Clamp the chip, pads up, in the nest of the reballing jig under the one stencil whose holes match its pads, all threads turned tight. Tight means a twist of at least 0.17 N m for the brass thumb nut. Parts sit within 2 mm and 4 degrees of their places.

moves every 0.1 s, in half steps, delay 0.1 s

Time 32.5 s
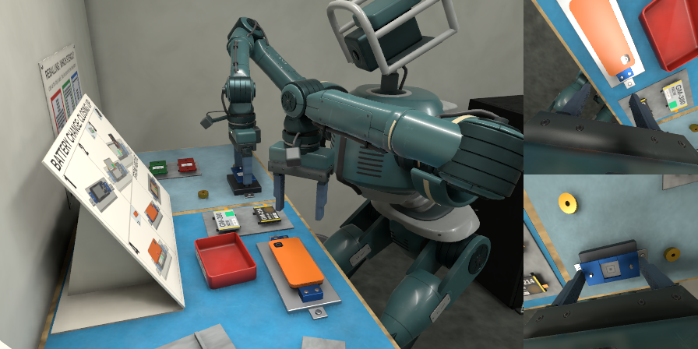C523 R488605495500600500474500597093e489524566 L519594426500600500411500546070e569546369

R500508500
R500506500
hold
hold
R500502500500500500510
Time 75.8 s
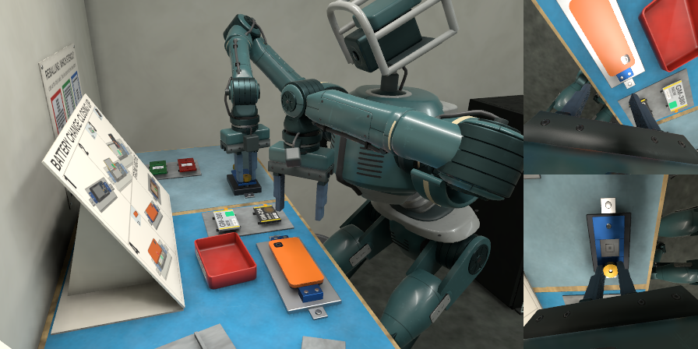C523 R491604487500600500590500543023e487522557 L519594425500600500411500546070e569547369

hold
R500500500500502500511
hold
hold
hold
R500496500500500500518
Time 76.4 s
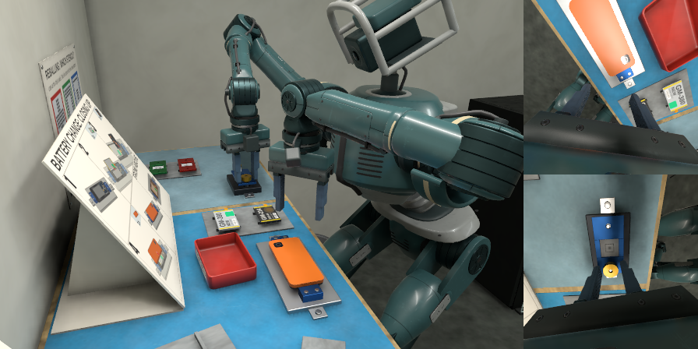C523 R491604487500600500591500542034e487522557 L519594425500600500411500546070e569547369

R499480502500498500500
R499462511500494500500
R494462537500482500500
R486474564500472500500e506540581
R482488578500468500500e505560592
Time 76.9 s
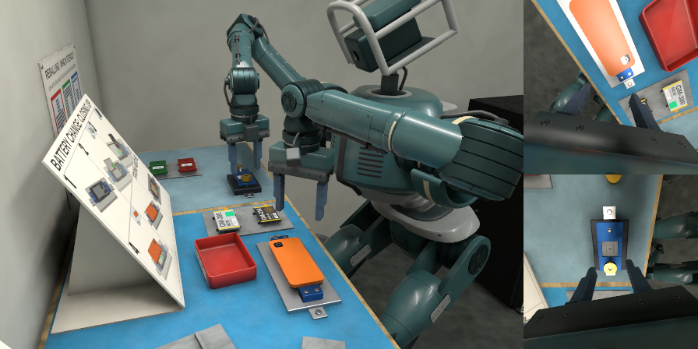C523 R490598491500600500588500548052e490523563 L519594425500600500411500546070e569547369

R481494580500466500500
R483500581502466499500
R483504581502466499500
R484514577502466499500
R486522568502468499500
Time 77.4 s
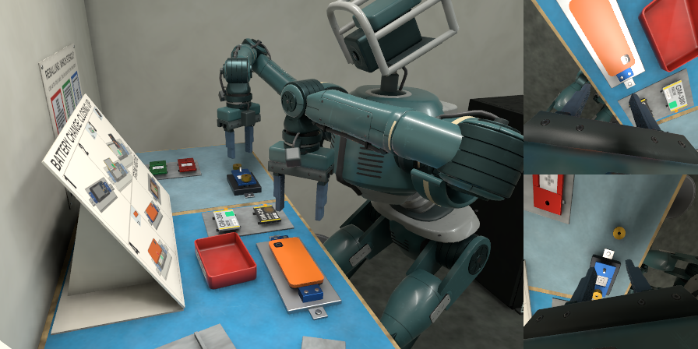C523 R486596512500600499569500573052e493543587 L519594425500600500411500546070e569547369

R490526546502472501500
R496524522502480501500
R498516509502490499500
R499506502502496499500
hold
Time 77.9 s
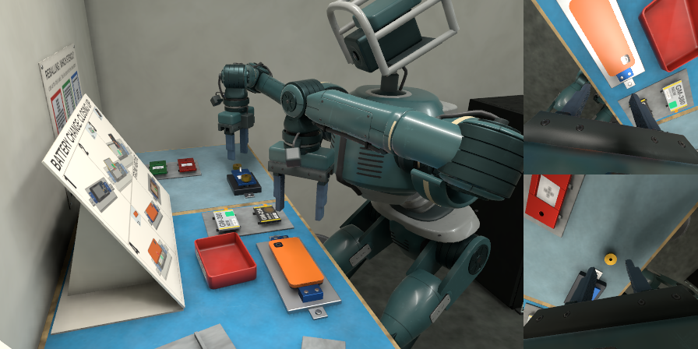C523 R484602523500600500551500586052e495560596 L519594425500600500411500546070e569547369

hold
R499512502500500500483
R497526503
R496534501
R498536501
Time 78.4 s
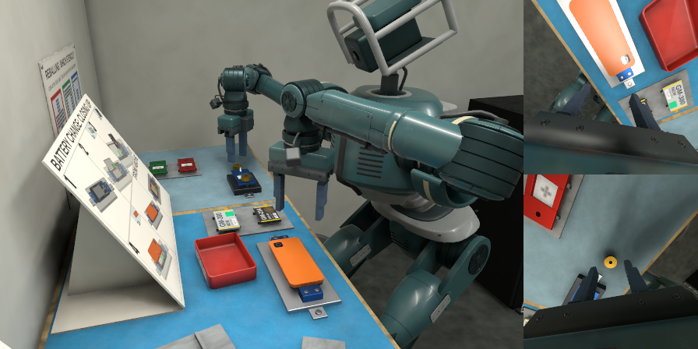C523 R483605523500600500550500586042e495561596 L519594426500600500411500546070e569547369

R500528500
R500518500
R500508500
hold
hold
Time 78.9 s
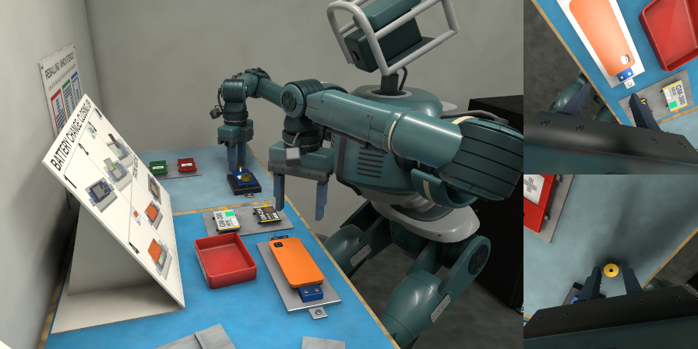C523 R483611523500600500550500586035e495564596 L519594425500600500411500546070e569547369

R500500500500502500485
hold
hold
hold
hold
R500500500500500500493
R500500500500500500504
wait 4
R500482500
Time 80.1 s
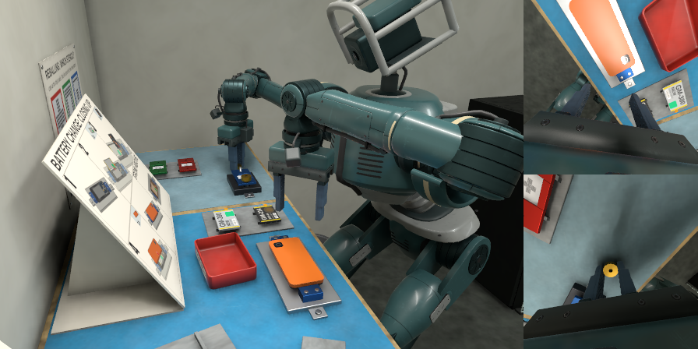C523 R483611523500600500551500586024e495564596 L519594425500600500411500546070e569547369

R500464500500496500500
R500464500500476500500
R500472500500454500500
R501476498499430498500e497494497
R501480496499414498500
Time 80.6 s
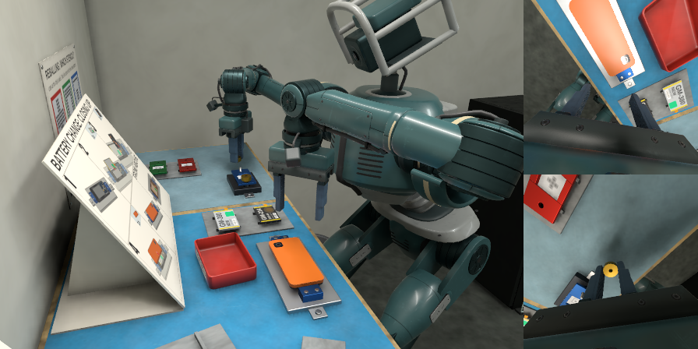C523 R483604523500600500535500594024e495561596 L519594425500600500411500546070e569547369

R501484496502406499500
R502482493502404499500
R503482489499404498500
R501486487499404498500
R502488485500404500500
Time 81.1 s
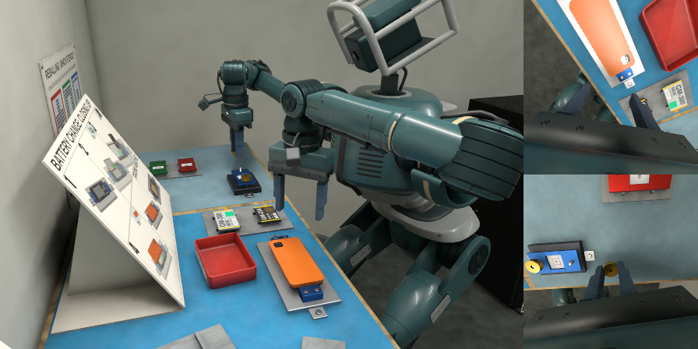C523 R483599521500600500451500587024e494557594 L519594425500600500411500546070e569547369

R504490484500404500500e492482488
R503492482500404500500e488488485
R503494482499404498500
R503496482501406498500
R503496481500404500500
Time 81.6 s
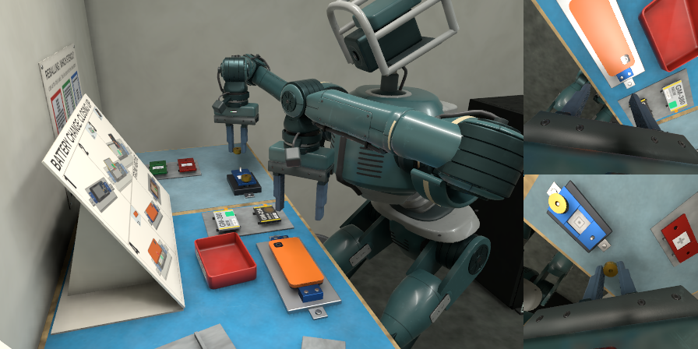C523 R484596517500600500401500514024e492552591 L519594425500600500411500546070e569546369

R503498481500404500500
R503500481500404500500
R503500481500404500500e487492483
R503500481499404498500e485496483
R503502481499404498500e487494483
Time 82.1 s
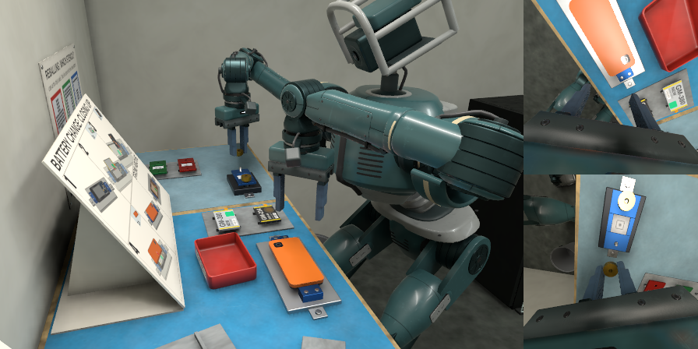C523 R485596512500600500428500430024e489547586 L519594425500600500411500546070e569546369

R503502481500404500500e489492482
R503502482500404500500e489494482
R503504482500404500500e487498483
R503506482500404500500
R503508482499406498500
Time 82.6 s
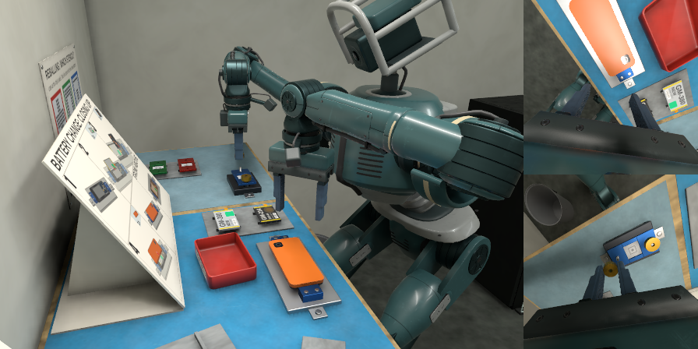C523 R486597506500600500511500401024e485545581 L519594425500600500411500546070e569546369

R503510487499422498500
R502514491500442500500
R501508496500468500500
hold
R500500500
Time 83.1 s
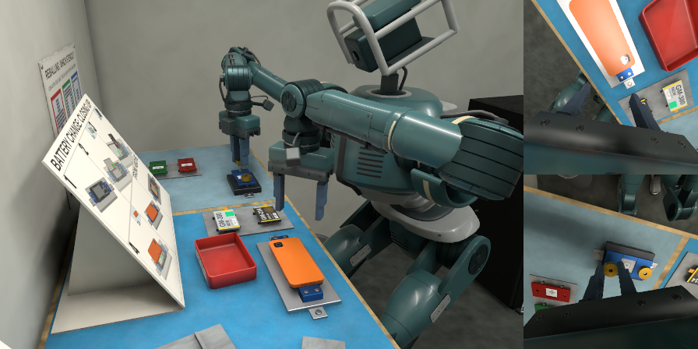C523 R486599503500600500568500426024e483545578 L519594425500600500411500546070e569546369

R500500500500500500500
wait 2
R500504500
R500508500
R500510500
R500508500
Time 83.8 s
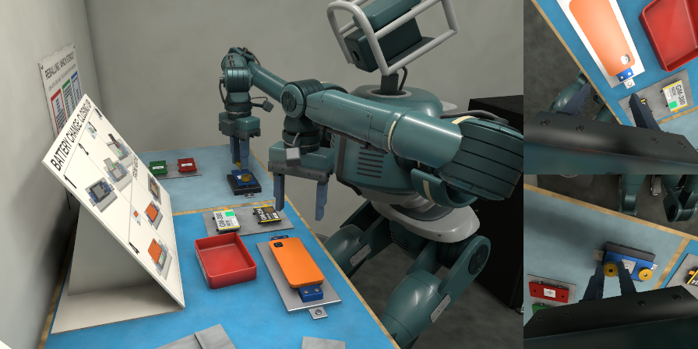C523 R486600503500600500568500427024e483546578 L519594425500600500411500546070e569546369

R500508500
R500508500
R500508500
R500506500
R500504500
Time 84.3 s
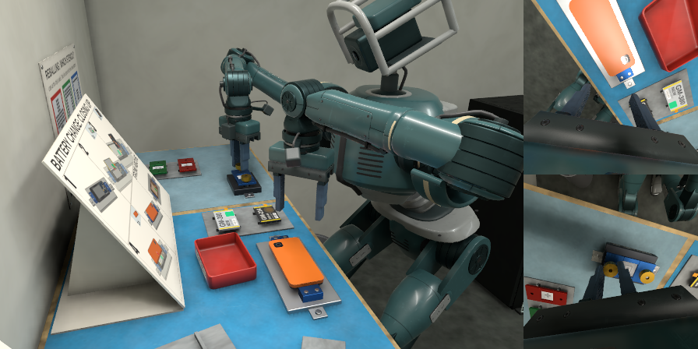C523 R486603503500600500568500427024e482546578 L519594425500600500411500546070e569546369

hold
hold
R500502500500546500500e500502500
R500502500501594502500
R500502500501612502500
R500502500499614502500e504490501
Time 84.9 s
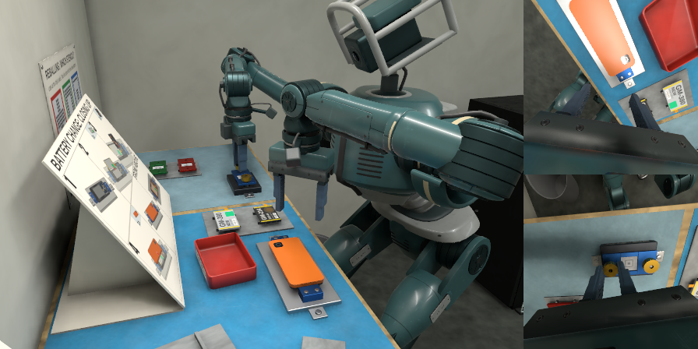C523 R486603503500600500530500404024e483546578 L519594425500600500411500546070e569547369

R500502500500614500500
R500502500500612500500
R500502500501612502500e506488500
R500502500501612502500
R500502500498612501500
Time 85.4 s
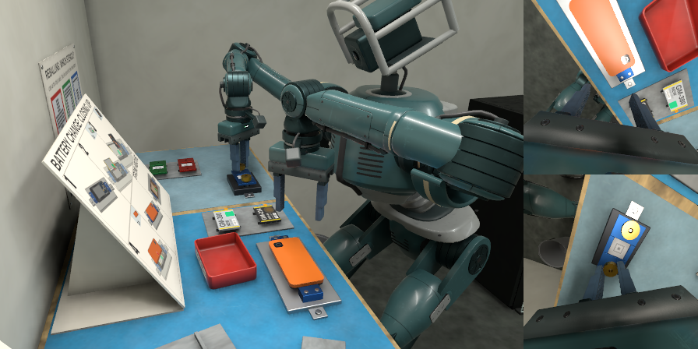C523 R486603503500600500431500428024e484542578 L519594425500600500411500546070e569547369

R500502500498612501500
R500502500501612502500e506486498
R500502500501614502500
R500502500498614501500
R500502500498612501500
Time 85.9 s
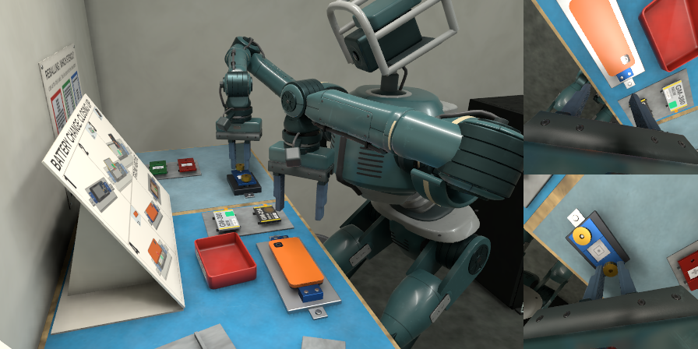C523 R486603503500600500403500526024e487538577 L519594425500600500411500546070e569546369

R500502500501612502500
R500502500501612502500e512478490
R500502500501612502500
R498502501500610500500
R498502501500612500500
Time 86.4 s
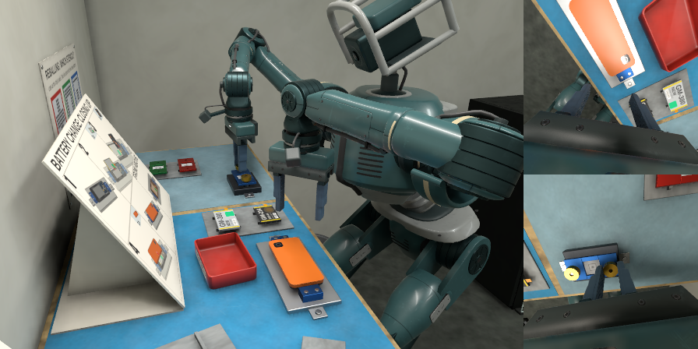C523 R486603503500600500476500597024e491532576 L519594426500600500411500546070e569547369

R498502501501612502500e520472490
R498502501501614502500
R498502501501612502500
R498502501501612502500
R498502501501604502500e514480490
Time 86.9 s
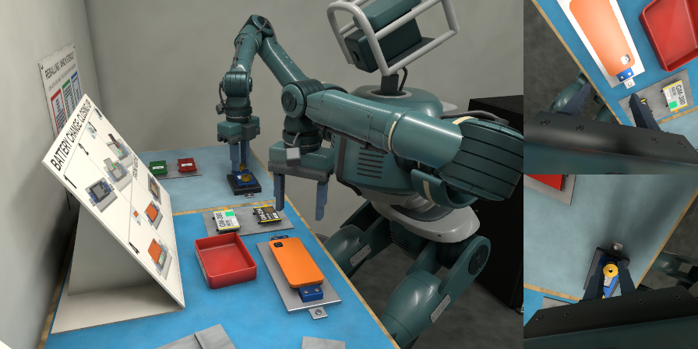C523 R486603503501600500573500569024e497523573 L519594425500600500411500546070e569547369

R498502501501566502500e498500501
hold
hold
R498502501501500502500
hold
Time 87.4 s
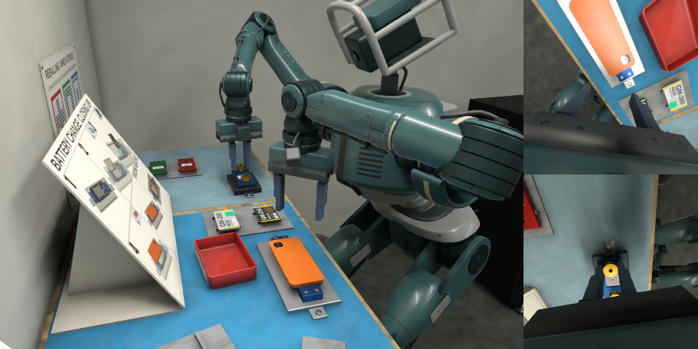C523 R486603503501600500594500535024e499521572 L519594425500600500411500546070e569547369

hold
R500500500500500500500
hold
hold
hold
R500502500500450500510
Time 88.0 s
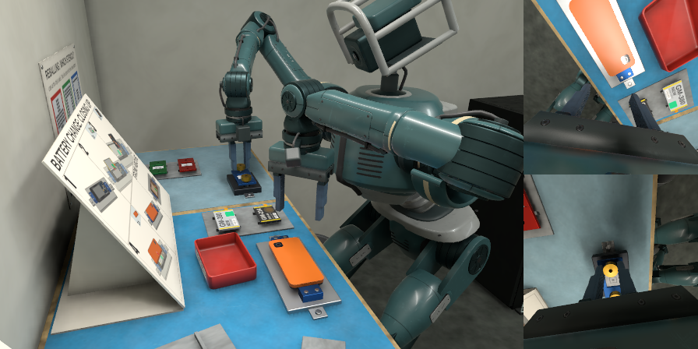C523 R486603503500600500594500534024e499521572 L519594425500600500411500546070e569547369

R500502500500402500507
R498502501500388500500
R500500500500388500500
R500500500502388499500
R500500500501386498500
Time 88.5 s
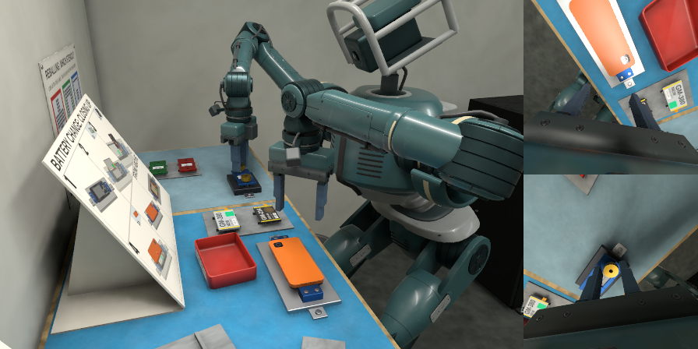C523 R486603503500600500533501595031e494528575 L519594426500600500411500546070e569547369

R500500500501386498500
R501500502500388500500e481532507
R500500500500388500500
R500502500501386498500
R500502500501386498500
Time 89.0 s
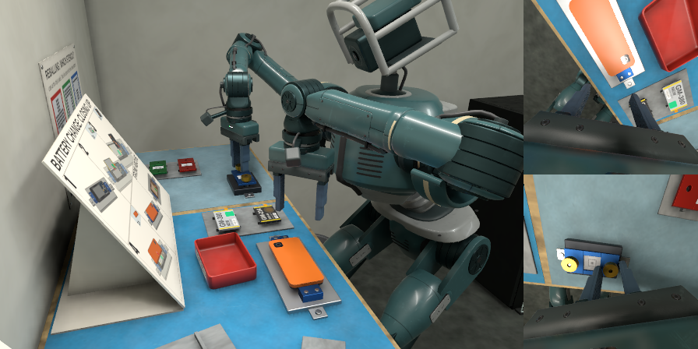C523 R486603503500600500433500574031e489535577 L519594426500600500411500546070e569546369

R500500500500386500500
R500500500500386500500e488522503
R500500500502388499500
R500500500501388498500
R500500500499388498500
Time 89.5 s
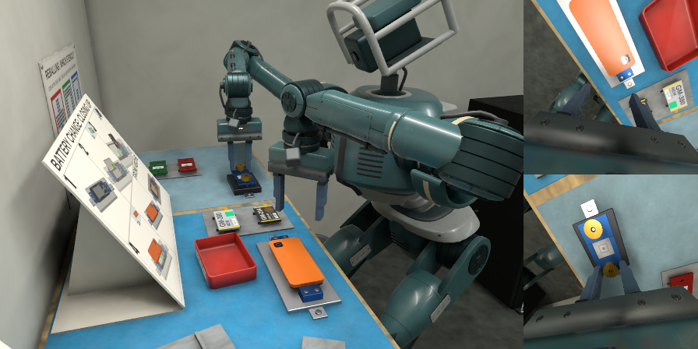C523 R486603503500600500403500476031e485541578 L519594425500600500411500546070e569547369

R500500500500388500500e490520501
R500500500500388500500
R500500500499388498500
R500500500500388500500
R500500500500388500500e494512500
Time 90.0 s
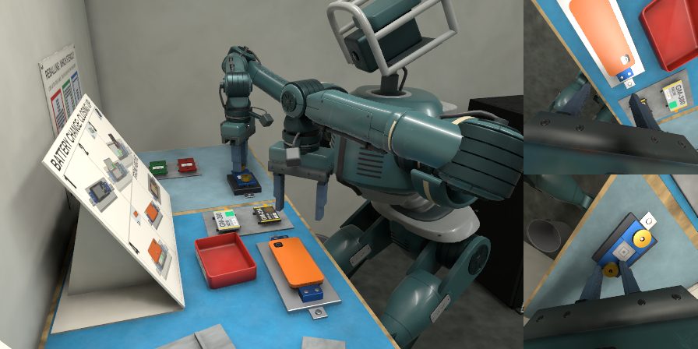C523 R486603503500600500474500403031e483545578 L519594425500600500411500546070e569547369

R500500500502386499500
R500500500502386499500
R499500498500388500500e494514500
R500500500499388498500
R500500500499394498500
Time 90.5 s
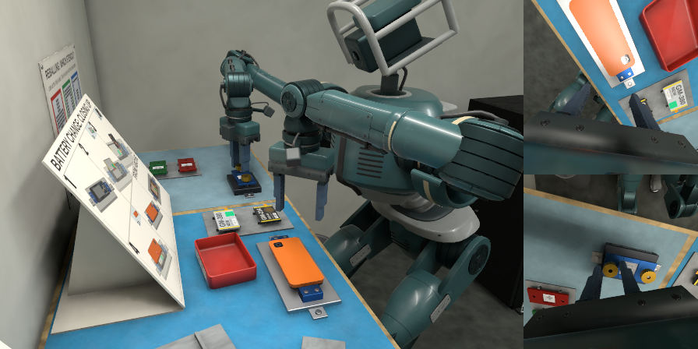C523 R486603503500600500573500431031e482548578 L519594425500600500411500546070e569547369

R500500500500434500500
hold
hold
hold
R500500500500548500488e498502501
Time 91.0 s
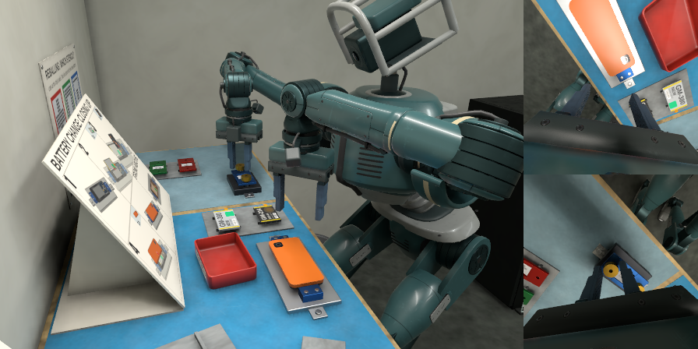C523 R486603503500600500594500465031e481549578 L519594425500600500411500546070e569547369

R500500500500594500500
R500500500500610500500
R500500500501614502500
R500500500501614502493e503492503
R500500500498612501504
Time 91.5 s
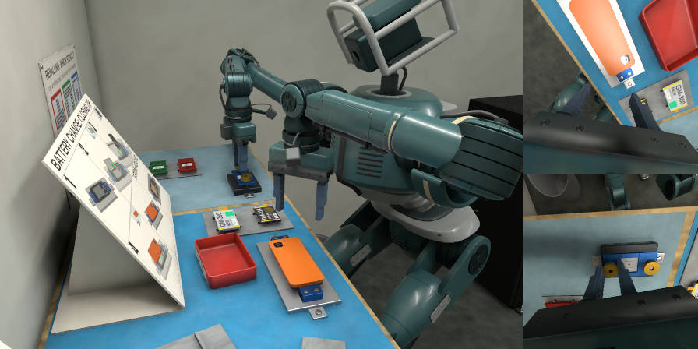C523 R486603503500600500532500405024e482546578 L519594426500600500411500546070e569547369

R500500500500612500500
R500500500501612502500
R500500500501614502500e506488498
R500500500500614500500
R500500500500612500500
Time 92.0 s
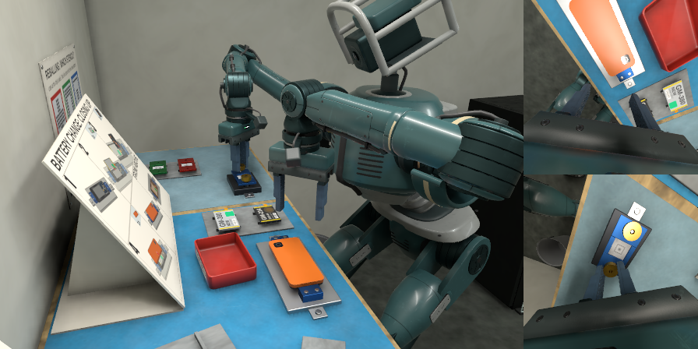C523 R486603503500600500433500426023e484544578 L519594425500600500411500546070e569547369

R500500500501612502500e506486498
R500500500499612502500
R500500500499614502500
R500502500501612502500
R500502500500614500500e508484498
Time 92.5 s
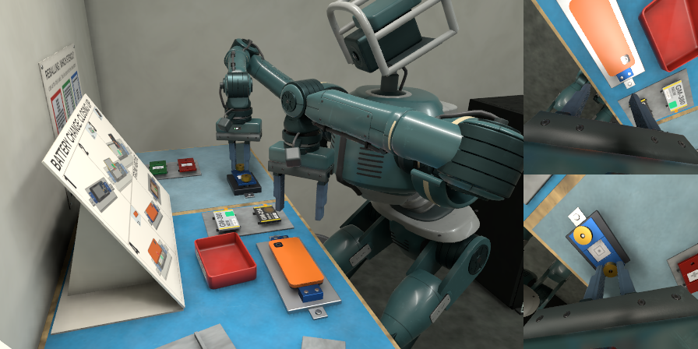C523 R486603503500600500403500523023e486539578 L519594425500600500411500546070e569547369

R500502500499614502500
R500502500501614502500
R500502500501614502500e512480497
R500502500501614502500
R500502500500614500500
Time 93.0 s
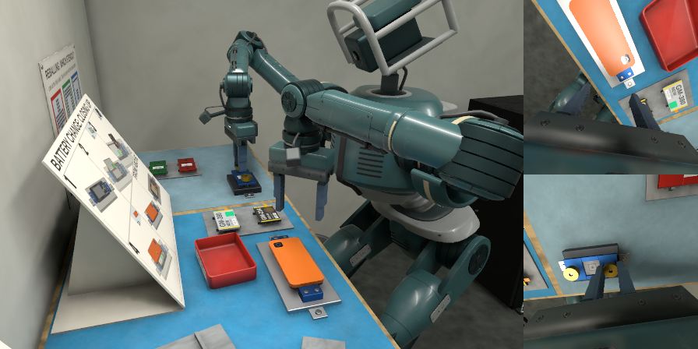C523 R486603503500600500474500596023e489534577 L519594426500600500411500546070e569547369

R500502500499614502500
R500502500501614502500e519472493
R500502500501614502500
R500502500501612502500
R500502500501604502500
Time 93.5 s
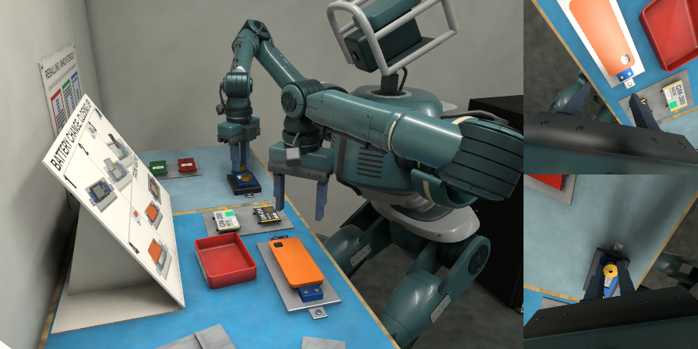C523 R486603503500600500572500569023e494526574 L519594425500600500411500546070e569547369

R498502501498564501500
R500502500498522501500
hold
hold
R500502500500450500510
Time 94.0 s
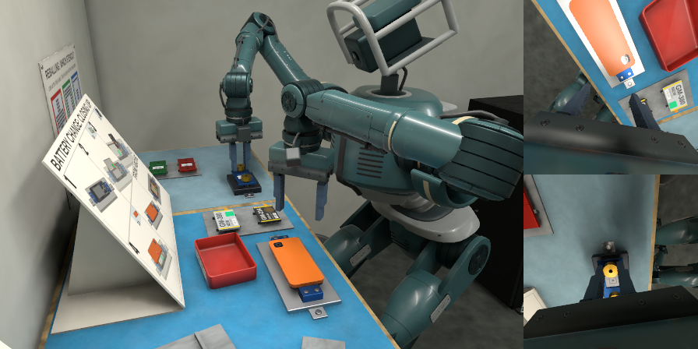C523 R486603503500600500594500535022e498521572 L519594425500600500411500546070e569547369

R500502500500404500509
R498500501500388500500
R500498500502386499500e471538514
R500500500502386499500
R500500500500388500500
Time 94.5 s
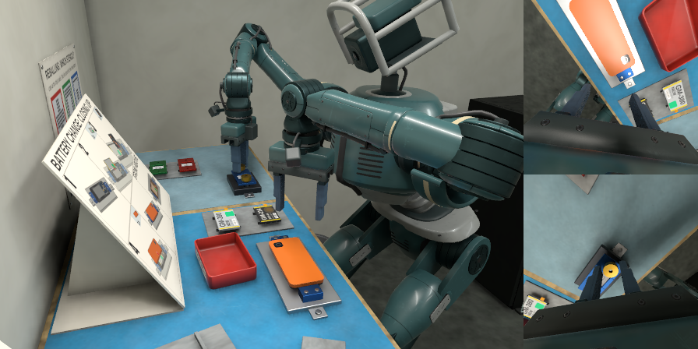C523 R486603503500600500532500595031e493529575 L519594425500600500411500546070e569547369

R500500500499386498500
R500500500501386498500
R500500500502388499500
R500500500500388500500e485524504
R500500500499388498500
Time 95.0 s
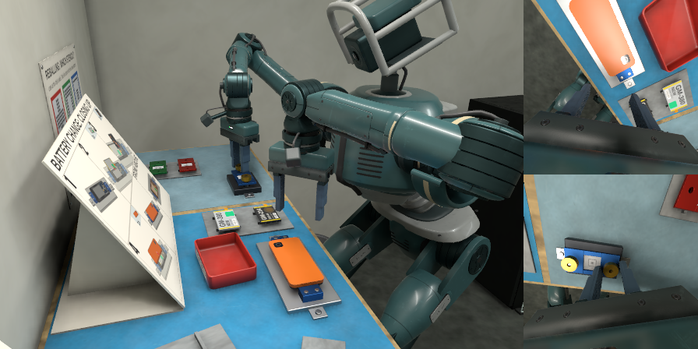C523 R486603503500600500431500573031e488535577 L519594425500600500411500546070e569547369

R500500500499388498500
R500500500500386500500
R500500500500388500500e490520501
R500500500502388499500
R500500500502388499500
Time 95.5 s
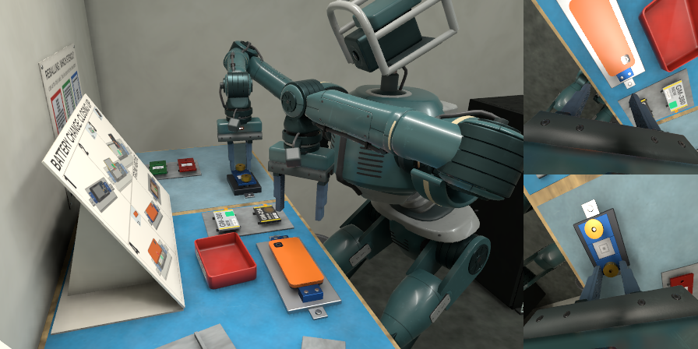C523 R486603503500600500403500475031e485541578 L519594425500600500411500546070e569546369

R500500500500388500500
R500500500499388498500e492518500
R500500500499386498500
R500500500500386500500
R500500500500388500500e493512498
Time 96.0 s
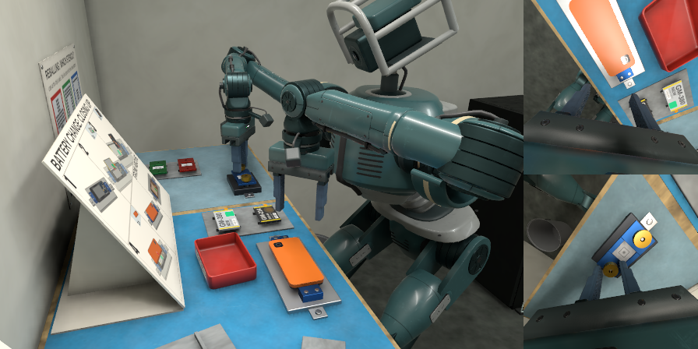C523 R486603503500600500475500403031e483545578 L519594425500600500411500546070e569547369

R500500500502388499500
R500500500500386500500
R499500498500388500500e494514500
R500500500500388500500
R500500500499396498500
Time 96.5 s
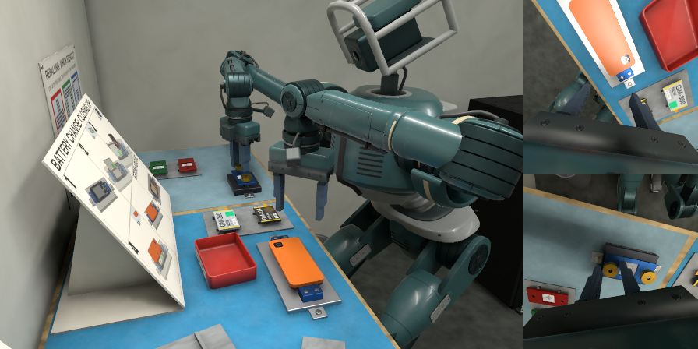C523 R486603503500600500573500432031e482548578 L519594425500600500411500546070e569547369

R500500500499434498500
R500500500502478499500
hold
R500500500500500500500
hold
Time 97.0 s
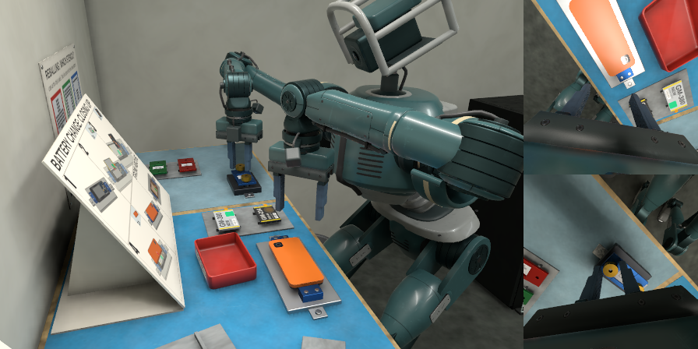C523 R486603503500600500594500465031e481549578 L519594425500600500411500546070e569547369

hold
R500500500500548500488e500500500
R500500500501596502500
R500500500501612502500
R500500500498612501492e505494503
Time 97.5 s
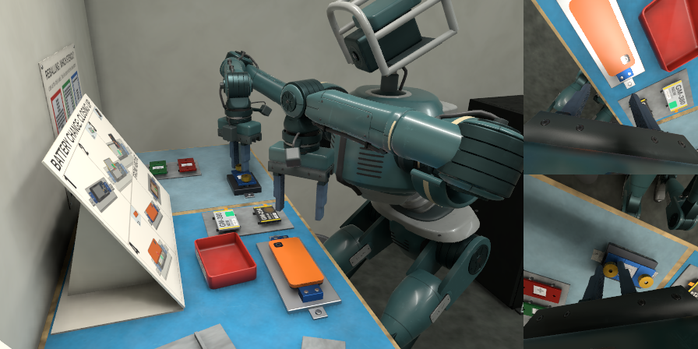C523 R486603503500600500569500428024e481548578 L519594426500600500411500546070e569547369

R500500500498614501500
R500500500501614502500
R500500500501612502504e504488499
R500500500501612502500
R500500500500614500500
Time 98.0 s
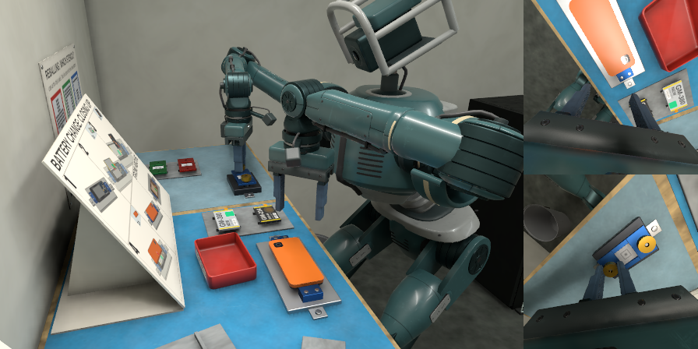C523 R486603503500600500470500405024e483545578 L519594426500600500411500546070e569546369

R500500500498614501500e508490500
R500500500501612502500
R500500500501614502500
R500500500499614502500e508488500
R500500500499614502500
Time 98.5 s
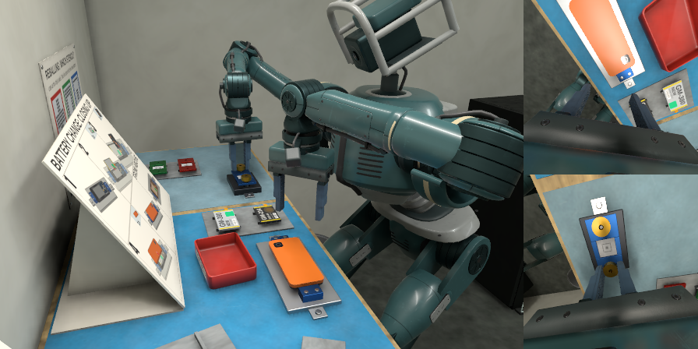C523 R486603503500600500402500481024e485541578 L519594425500600500411500546070e569547369

R500500500498614501500
R500500500500614500500e508484498
R500500500501612502500
R500500500501614502500
R500500500501614502500
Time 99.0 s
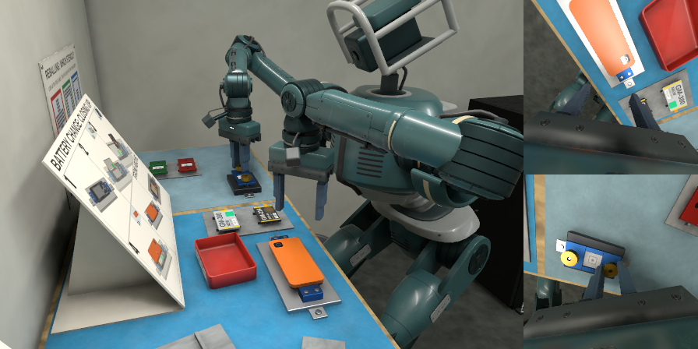C523 R486603503500600500436500577024e487537577 L519594426500600500411500546070e569546369

R500500500501612502500e513480496
R498500501501612502500
R498500501500614500500
R498500501499612502500
R498500501501614502500e520470490
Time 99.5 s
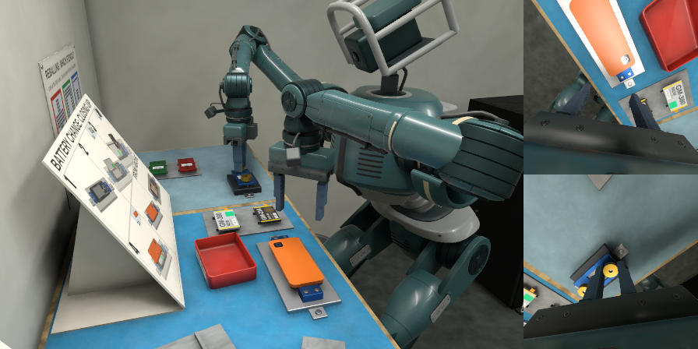C523 R486603503501600500537500593024e492530576 L519594425500600500411500546070e569547369

R500500500501612502500
R500500500501604502500
R498500501501566502500
R498500501501524502500
hold
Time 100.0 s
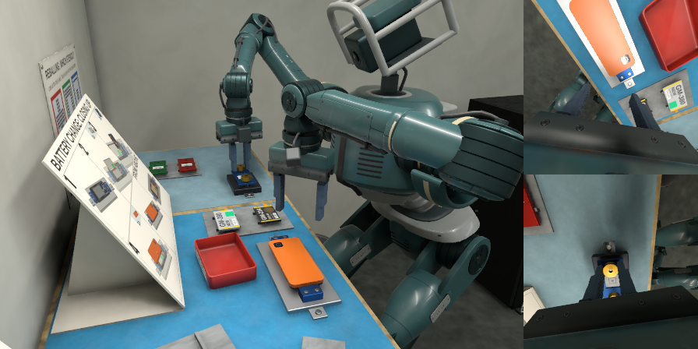C523 R486604503500600500593500536024e498522572 L519594425500600500411500546070e569547369

hold
R500500500500452500510
R500500500500404500508
R498500501500386500500
R500500500500386500500e473538516
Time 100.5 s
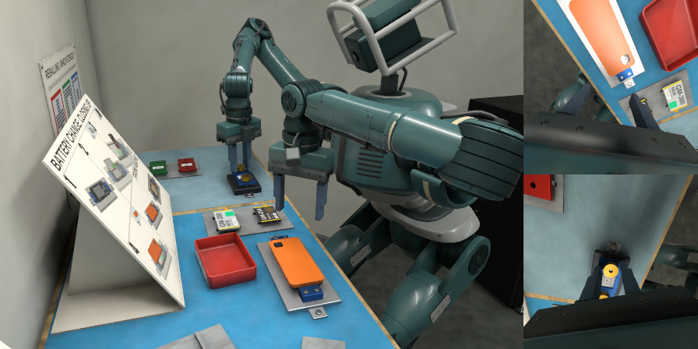C523 R486603503500600500568500573032e495525574 L519594426500600500411500546070e569547369

R500500500499386498500
R500502500501386498500
R500500500502388499500
R500500500500388500500
R500500500499388498500e483528507
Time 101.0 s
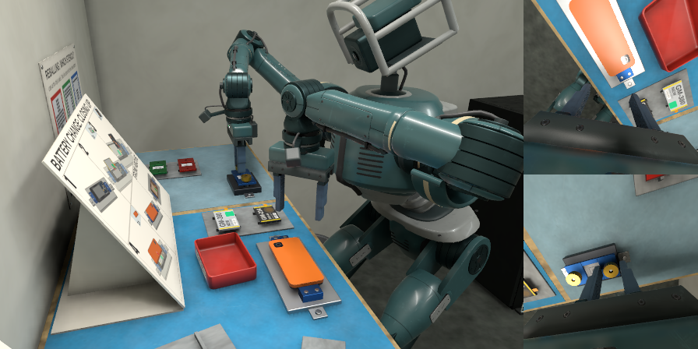C523 R486603503500600500468500595032e490533576 L519594425500600500411500546070e569547369

R500500500501386498500
R500500500502386499500
R500500500500388500500
R500500500500388500500e488522503
R500500500500388500500
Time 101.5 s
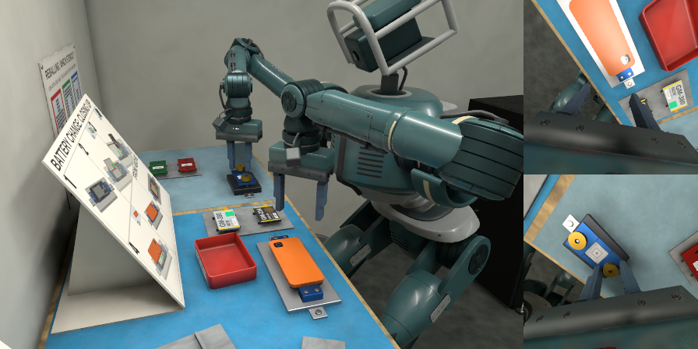C523 R486603503500600500402500517032e486539578 L519594425500600500411500546070e569546369

R500500500501388498500
R500500500501386498500
R500502500500386500500e492518500
R500500500500386500500
R500500500500388500500
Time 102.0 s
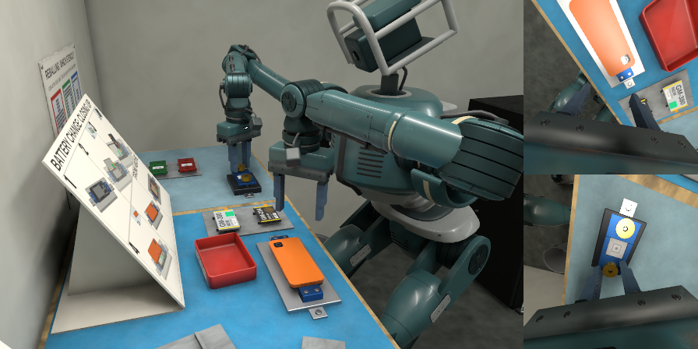C523 R486604503500600500438500422032e484544578 L519594425500600500411500546070e569547369

R500500500500388500500
R500500500502386499500e491514498
R500500500502386499500
R500500500499388498500
R502500499499388498500
